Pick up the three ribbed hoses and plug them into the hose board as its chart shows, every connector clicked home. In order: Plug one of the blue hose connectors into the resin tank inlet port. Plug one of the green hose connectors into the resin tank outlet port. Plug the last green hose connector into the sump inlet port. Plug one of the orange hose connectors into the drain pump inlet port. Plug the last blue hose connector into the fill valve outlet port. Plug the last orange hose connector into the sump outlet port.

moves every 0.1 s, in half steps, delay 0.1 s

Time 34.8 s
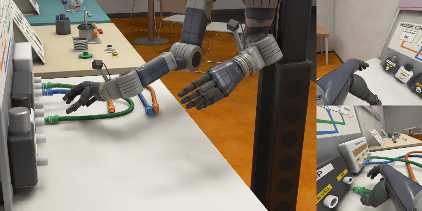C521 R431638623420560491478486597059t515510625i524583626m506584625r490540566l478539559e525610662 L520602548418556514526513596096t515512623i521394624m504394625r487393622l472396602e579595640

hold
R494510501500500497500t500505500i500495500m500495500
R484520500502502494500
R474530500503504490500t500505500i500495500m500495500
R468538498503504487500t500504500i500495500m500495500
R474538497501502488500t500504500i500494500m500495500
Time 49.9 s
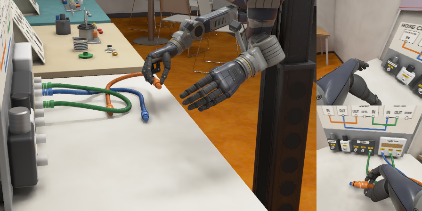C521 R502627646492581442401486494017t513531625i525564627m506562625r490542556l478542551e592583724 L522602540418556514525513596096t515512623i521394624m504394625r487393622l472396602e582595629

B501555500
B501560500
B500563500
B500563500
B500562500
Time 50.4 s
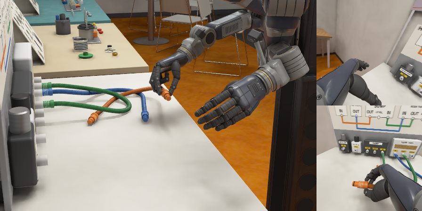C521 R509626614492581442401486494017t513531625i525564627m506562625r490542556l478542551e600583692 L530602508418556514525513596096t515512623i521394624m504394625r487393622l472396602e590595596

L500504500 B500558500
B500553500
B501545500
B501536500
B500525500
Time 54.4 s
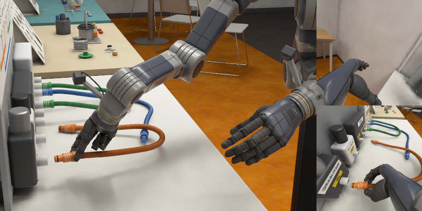C521 R451635525449582475494525597015t512531625i527561626m510561625r490542556l478542551e519590576 L537602474418556514525513596096t515512623i521394624m504394625r487393622l472396602e596595566

R500502500t506534487i496480493m496485494
Rt507534486m498485493
Rt508532488i495482493m499486494
Rt507525492i496486495m499490496
hold
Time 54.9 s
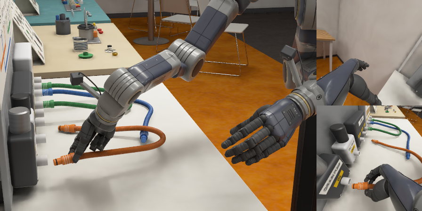C521 R451635525449583475494526596016t510530625i525561627m507561625r490543556l478542551e519590576 L537602474418556514526513596096t515512623i521394624m504394625r487393622l472396602e596595566

hold
hold
hold
hold
R500504503499508504500
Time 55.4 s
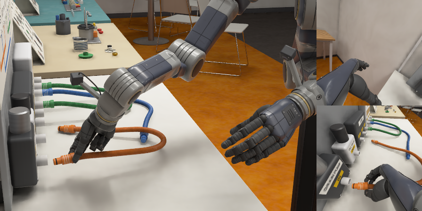C521 R451635525449583475494526596016t510530625i526560627m506561625r490543556l478542551e519590576 L537602474418556514526513596096t515512623i521394624m504394625r487393622l472396602e596595566

R499506504498514509500
R499506504498516509500
R499506504498514509500
R500504503499508504500
hold
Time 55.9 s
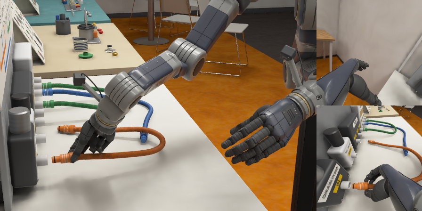C521 R450636526441578480503527596016t510530625i526560627m506561625r490543556l478542551e520589574 L537602474418556514525513596096t515512623i521394624m504394625r487393622l472396602e596595566

R503502502500502500500
hold
R502504501
hold
hold
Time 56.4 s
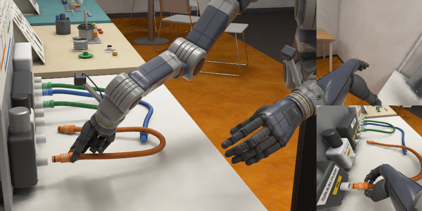C521 R450636526441578481504527596016t510530625i526560627m506561625r490543556l478542551e520588573 L537602474418556514526513596096t515512623i521394624m504394625r487393622l472396602e596595566

R498502499
R494502498
R491502498
R490504500
R488504499
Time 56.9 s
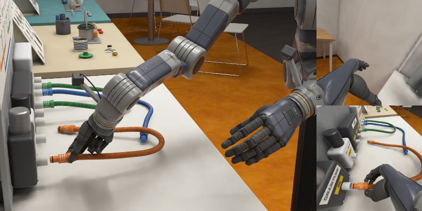C521 R448636526441578481504527596016t510530625i526560627m506561625r490543556l478542551e519586572 L537602474418556514525513596096t515512623i521394624m504394625r487393622l472396602e596595566

R487502497
R487502497
R485504496
R482502494t507528491i496485495m500489496
R478502493t508532489i496483494m500487495
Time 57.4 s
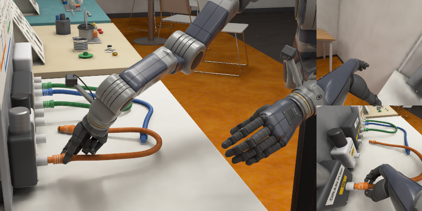C521 R445636525441579481504527596016t510530625i525560626m506561625r490543556l478542551e518581568 L538602474418555514525513596096t515512623i521394624m504394625r487393622l472396602e597595566

R478504493t509536486i495481493m499485494
R476502491t510539483i495478491m499483492
R475500493498498503500t511542480i495476490m499481491
R481500495t511545477i494475489m499479490
R480500497t511545477
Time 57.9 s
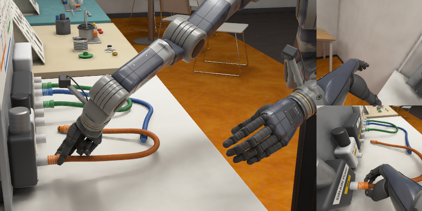C521 R443636524442579482505526596015t509531625i526560627m508561625r490543556l478542551e517574564 L538602474418555514525513596096t515512623i521394624m504394625r487393622l472396602e597595566

R482502496
R496504502m506480491
R505504507t514543478
R511504509500500500500
R514504508
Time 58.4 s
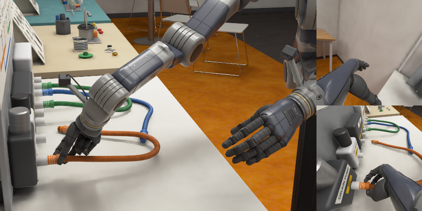C521 R442636524441578480503528596012t506532624i526558626m499561624r490543556l478542551e517580568 L537602474418556514526513596096t515512623i521394624m504394625r487393622l472396602e596595566

hold
hold
R512504507
hold
hold
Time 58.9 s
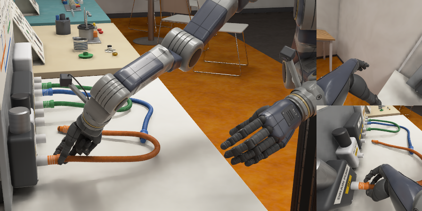C521 R442636524441578479503528596012t506532624i527558626m499561624r490543556l478542551e517581569 L537602473418556514526513596096t515512623i521394624m504394625r487393622l472396602e596595566

Rt513543479
R515502507t511530488i495487494m506488494r500499502l500499501
Rt509502499i498507499m506507500r500499503l501498505
R515500507t508480501i498521500m505520501r500498508l500499506
R516492505t506478500i499521500m502523501r500499505l501498507
R518486506t503479499i498518499
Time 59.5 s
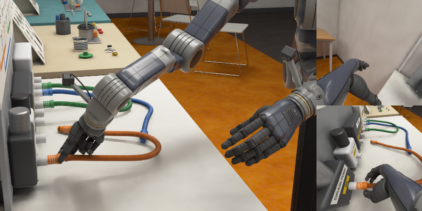C521 R445635525441578480504527596045t515517625i525576626m506578626r490541563l478540557e518583570 L538602474418555514526513596096t515512623i521394624m504394625r487393622l472396602e597595566

R524476509500498500500t501492499i498508499m501505500r500500502
R536468513502496501500t500499500i499503500l500500501
R546468526503490502500m500499500r500500502
R549472541505480504500i500499500e513562571
R547482560507468508500t500501500r500499501
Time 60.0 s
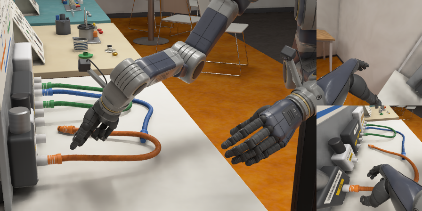C521 R455626530442578477495525597059t515509625i524584626m507584626r490541565l479539560e520595582 L537602473418555514526513596096t515512623i521394624m504394625r487393622l472396602e597595566

R546496574510458510500r500499501
R546506584510452513500
R546508590509446515500
R547508586509448515500
R543506577507452513500
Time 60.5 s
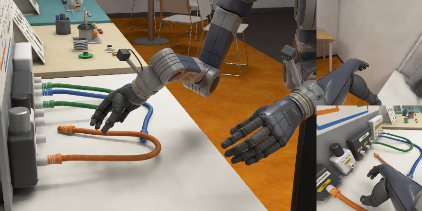C521 R467626552448574457450515585058t515510625i523583625m506584626r490540566l479539560e543615613 L537602474418556514526513596096t515512623i521394624m504394625r487393622l472396602e596595566

R538506571504456514500
R535506568502458514500
R534506567502458514500
R532506566502460514500
R529508561500464513500
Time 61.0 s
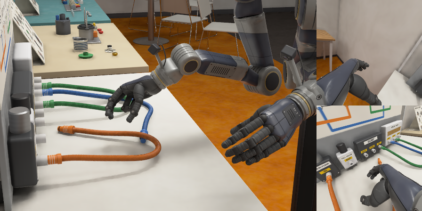C521 R478626571462570439418505558058t515510625i523583625m506584626r490540566l479539560e588614615 L538602474418555514526513596096t515512623i521394624m504394625r487393622l472396602e597595566

R527508557500468513500e561474513
R525508555500468513500
R525508555499468512500
R525510555497470510500
R523512554497468510500
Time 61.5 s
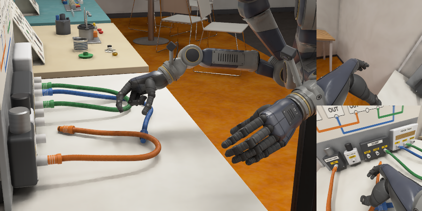C521 R485627586475565429405496530058t515510625i523583625m506584626r490540566l479539560e600608622 L538602474418555514526513596096t515512623i521394624m504394625r487393622l472396602e596595566

R527520559495466509500
R529530566495466509500
R527538562495470509500
R523540551495476509500
R517536536498484506500
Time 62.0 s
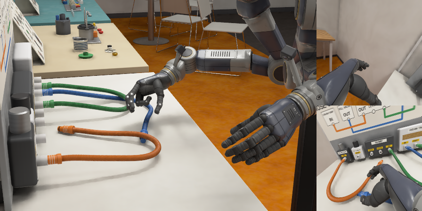C521 R493635602491561421401488502058t515510625i523583625m506584626r490540566l479539560e598609625 L537602474418556514526513596096t515512623i521394624m504394625r487393622l472396602e596595566

R511526521498490503500
R507516511
hold
hold
R497512490503502500500t500501500i500498500m500498500
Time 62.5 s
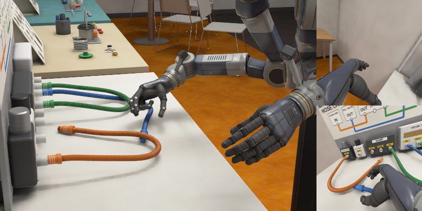C521 R495638605494560420401487498058t515510625i523583625m506584626r490540566l479539560e597610624 L537602474418556514525513596096t515512623i521394624m504394625r487393622l472396602e596595566

R495522481507504501500t500504500i500495500m500495500
R491532473512506501500m500495500
R490538467513508500500t500504500i500495500m500494500
R492542468512508501500t500504500i500495500m500494500
R495538478509506502500t500504500i500495500m500494500
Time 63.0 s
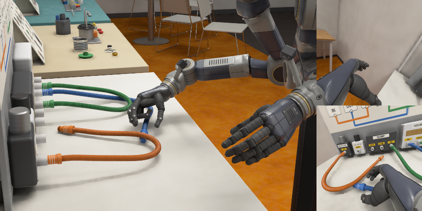C521 R492646598489567427401486502046t515515625i523576625m506576626r490540566l479539560e599608625 L538602474418556514525513596096t515512623i521394624m504394625r487393622l472396602e596595566

R497530488506504499500t500504500i500495500m500494500
R501522493t500505500i500495500m500494500
Rt499505500i500495500m500494500
Rt499505500i500495500m500494500
Rt499505500i500495500m500494500
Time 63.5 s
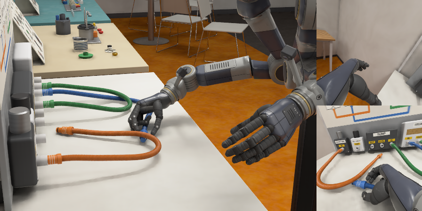C521 R492650597487570429401486504030t516522625i523568625m506566626r490540566l479539559e599608625 L538602474418555514526513596096t515512623i521394624m504394625r487393622l472396602e596595566

Rt499506500i500495500m500494500
Rt500506500i500495500m500494500
Rt500506500i500499500m500494500
Rt500506500i500501500m500494500
Rt500506500m500493499
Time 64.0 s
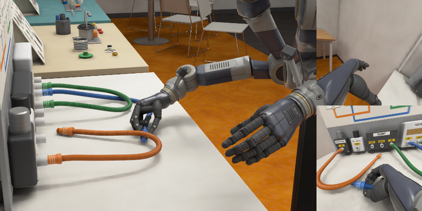C521 R492649597487570429401486504017t515530625i524564626m507559626r490540566l479539559e600608625 L538602474418555514526513596096t515512623i521394624m504394625r487393622l472396602e596595566

Rt500507499m500493499
Rt500506499m499498499
R502512494t501518494i499491498m499490495r500500499l499500500
Rt503533486i498484495m498482491r500500497l500501498
Rt506543477i497480492m498477487
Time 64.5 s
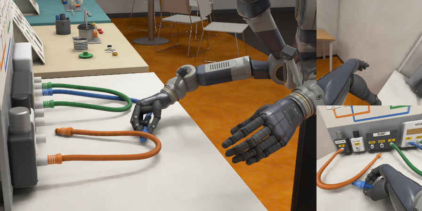C521 R492649597487569429401486504012t515532625i523561625m506559626r490540565l479539558e599608625 L538602474418555514525513596096t515512623i521394624m504394625r487393622l472396602e596595566

R504512498t505539481i498484494m499478489r500500497l500501498
R503510505t505533485i498488496m500481491r500500497l500500498
R503506515t504529488i499491496m500483492l500500498
R503498525t503524491i499494498m502485494r500500497l500500498
R502484530t503519494i500496499m502488495r499501498
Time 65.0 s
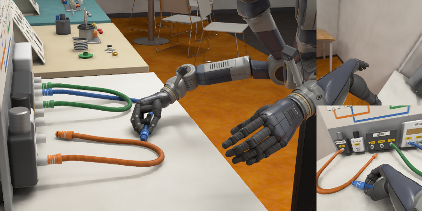C521 R492649599488569429401486504011t515533625i523558624m507559626r491540560l479540554e599608625 L538602474418555514525513596096t515512623i521394624m504394625r487393622l472396602e596595566

R500464520t501513496i500499500m499490496r499502499
R501454508t501511497i500501500m499491497r499501501l500500501
R503464502l500500502
R502478501
R500490500r500500501
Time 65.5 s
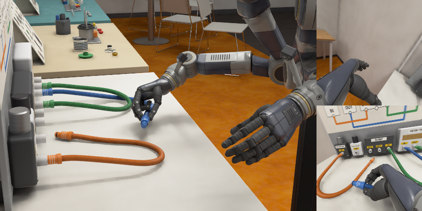C521 R492639602488569429401486504013t515531625i523559624m507559627r490541561l478540555e600608625 L538602474418555514525513596096t515512623i521394624m504394625r487393622l472396602e596595566

hold
Rt500512497
hold
R500504500500502500500
R497498495501506498500
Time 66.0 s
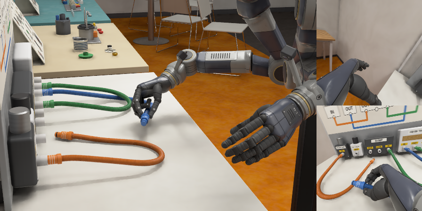C521 R492638602488569429401486504013t515531625i523559624m508558627r490541561l478540556e600608625 L537602474418556514526513596096t515512623i521394624m504394625r487393622l472396602e596595566

R493490489500512497500
R486480482499522494500
R478470473500530490500
R474464465499536489500
R470464461497542488500
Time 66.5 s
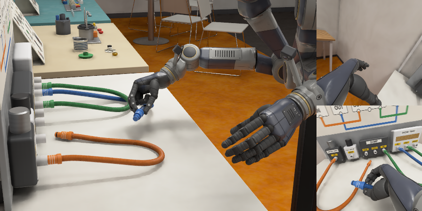C521 R487631596477570432404494526013t516531625i523559624m508559627r490541561l478540556e602607623 L538602474418556514525513596096t515512623i521394624m504394625r487393622l472396602e596595566

R467470458496544486500e479516455
R464480459494542488500
R459490455494542488500r500500501
R457498448494544488500l501499501
R454502446493546489500
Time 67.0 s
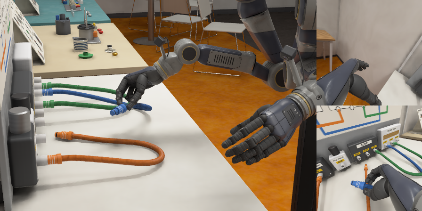C521 R476625584459570442423507563013t516531625i523559624m508559627r490541562l479540556e590614615 L538602474418556514525513596096t515512623i521394624m504394625r487393622l472396602e596595566

R454504446490546490500
R452510444489546491500
R452520444489546491500
R452528444489542491500
R452536447489538494500
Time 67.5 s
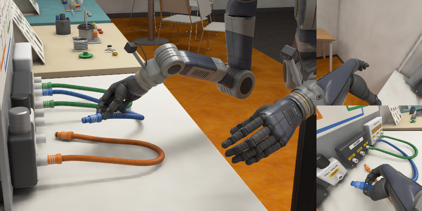C521 R461628569443570457457519588013t515531626i523559624m508559627r490541562l479539557e554618617 L537602474418556514525513596096t515512623i521394624m504394625r487393622l472396602e596595566

R452536457491532495500
R455532467492524497500
R459524478495514496500t500514496i500499500
R464518487497506498500t501515496i500498500m498490496
R472512493
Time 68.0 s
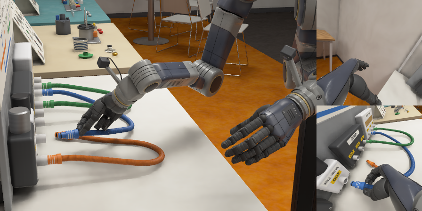C521 R448635561437569465475525594013t515531625i523558624m507559627r490541562l479539557e536613611 L537602474418556514525513596096t515512623i521394624m504394625r487393622l472396602e596595566

R482508496500502500500t500512496i500500501m499491496
R491506498i500501500
Rt501513497
Rr500500499l500500499
hold
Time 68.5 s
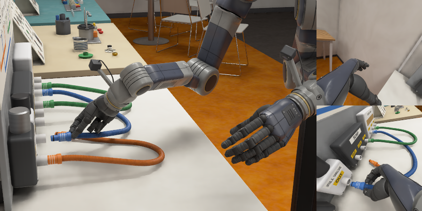C521 R446636560437569465476525594013t515531626i523559624m507559627r490541562l479539556e533612610 L537602474418556514526513596096t515512623i521394624m504394625r487393622l472396602e596595566

hold
hold
R501502498498506499500r500500501l500500501
R500500497500510497500
R495500496501510498500
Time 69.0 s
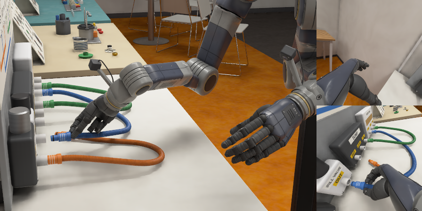C521 R446636560436570467480526595013t515531626i523559624m507560627r490541562l478539556e532611608 L537602474418556514525513596096t515512623i521394624m504394625r487393622l472396602e596595566

R492500497501510498500
R490502497
R488502499
R488504499
R487502497
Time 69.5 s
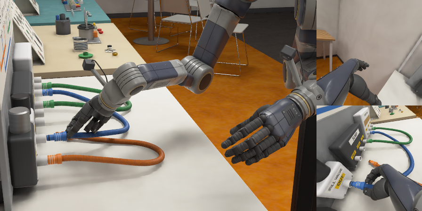C521 R442636560436571471484525595013t515531626i523559624m507560627r490541563l478539557e528609606 L537602474418556514525513596096t515512623i521394624m504394625r487393622l472396602e596595566

R487502494
R487504494t501513496i500499500m499490496
R482502494t501512496
R478502493
R478504493
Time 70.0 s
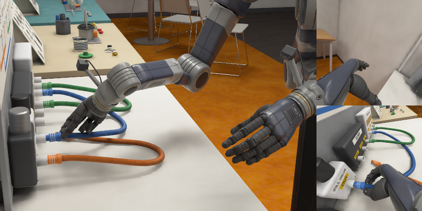C521 R439636558436571471484525596013t515531625i523559624m507559627r490541563l478539557e525607604 L538602474418555514526513596096t515512623i521394624m504394625r487393622l472396602e597595566

R478502493t501512497
R476502491m499491497
R475504493
hold
R485502496
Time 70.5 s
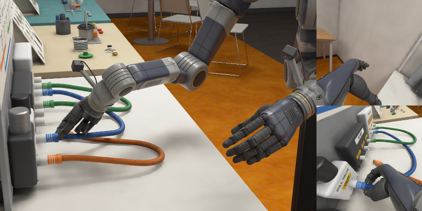C521 R437636557436571471484525596013t514531625i524560625m506559627r490541563l478539557e524606603 L538602474418555514525513596096t515512623i521394624m504394625r487393622l472396602e597595566

R494502501
R503502505
R508502506
R509502505
R508502503
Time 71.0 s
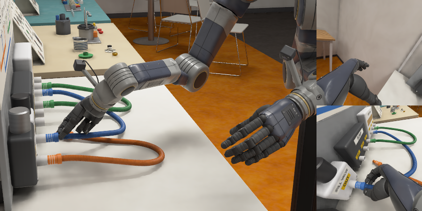C521 R438636558436571470484525595013t514531625i524559625m507559627r490541563l478539557e525607604 L537602474418556514525513596096t515512623i521394624m504394625r487393622l472396602e596595566

hold
Rt501513497
Rt501514496m499490496
hold
R506502502t501506498i500505501m500498498
R509500502t501491500i500516502m500513499r500500502l501500502
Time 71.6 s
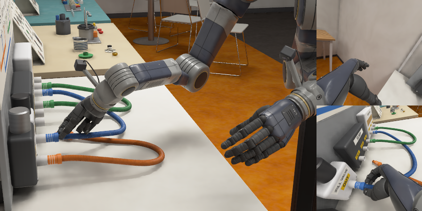C521 R438636558435570470484525595014t514531625i523559625m507560627r490541563l478539557e526607604 L537602474418556514525513596096t515512623i521394624m504394625r487393622l472396602e596595566

Rt501481499i500523501m500520498
R508500503t500479500i500519500m500521499r500500502l500500502
R510494503t500487499r500500502
R516490505
R527478508
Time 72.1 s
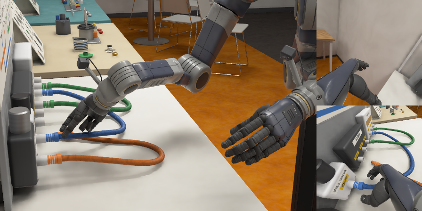C521 R441634559436571471484525595057t515511624i524583626m507583626r490541566l478539559e527608605 L537602474418556514526513596096t515512623i521394624m504394625r487393622l472396602e597595566

R535466510503504500500e505504509
R536468518510510497500
R530478529517514495500
R517494539523522493500
R506510548529528489500
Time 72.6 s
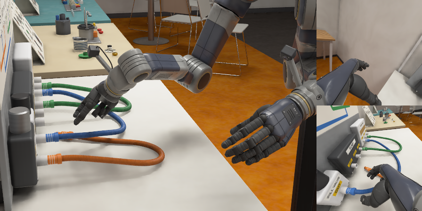C521 R449627566436575487496514599058t515510624i524584626m507583626r490541566l478539559e527608605 L537602474418556514526513596096t515512623i521394624m504394625r487393622l472396602e597595566

R498526554530530488500
R495538558527528488500
R495544555523524490500
R496544548517518491500
R498534534511512493500
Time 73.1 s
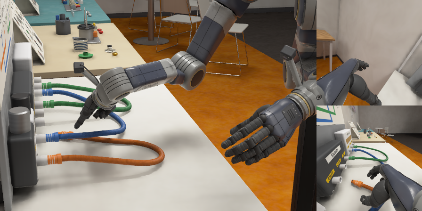C521 R448636582445581520520490597058t515510624i524584626m507583626r490541566l478539559e522605602 L537602474418556514525513596096t515512623i521394624m504394625r487393622l472396602e596595566

R498522522507508498500
R500512510
R502506501501500498500
hold
hold
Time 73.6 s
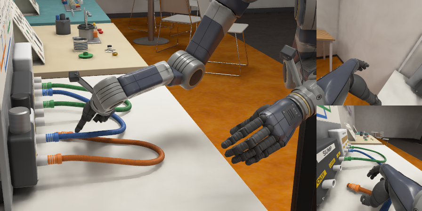C521 R447639585447581524523486596058t515510624i524584626m507583626r490541566l478539559e522604601 L537602474418556514526513596096t515512623i521394624m504394625r487393622l472396602e596595566

R495510503t500506500i500496500m500495500
R487520507i500495500
R477530510t500506500i500495500m500494500
R473538512499500502500t500504500i500495500m500494500
R477540510t500504500i500495500m500494500
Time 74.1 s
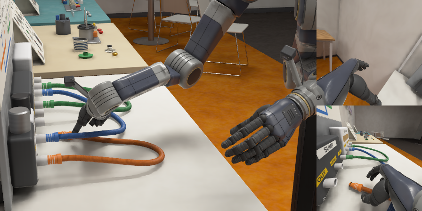C521 R443644587447581524523486596045t515517624i524578626m507576626r490541566l478539559e520602600 L537602474418556514525513596096t515512623i521394624m504394625r487393622l472396602e596595566

R483536505i500495500m500494500
R490528503t500504500i500494500m500494500
R496518502i500494500m500494500
Rt500504500i500494500m500494500
R503508502t499503500i500494500m500494500
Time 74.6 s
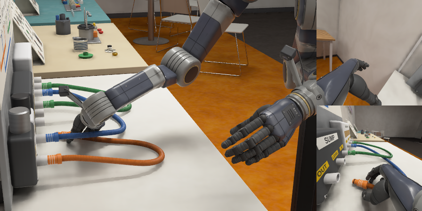C521 R440650588446581524523487596030t516522624i524568626m507566626r490541566l478539559e518601598 L537602474418556514525513596096t515512623i521394624m504394625r487393622l472396602e596595566

Rt499504500i500494500m500494500
Rt498504500i500499500m500494500
Rt499505500m499494500
Rt499505500m499493499
Rt500505500m499493499
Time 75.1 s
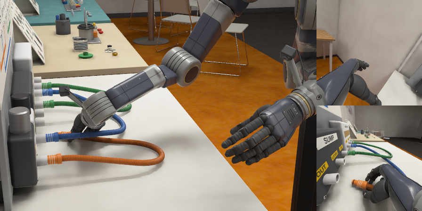C521 R440649588446581524523486596021t515528624i524566626m507561627r490541566l478539559e518601598 L538602474418555514526513596096t515512623i521394624m504394625r487393622l472396602e596595566

Rt499500500m500492499
hold
Rm500492499
Rt500501500m499491499
hold
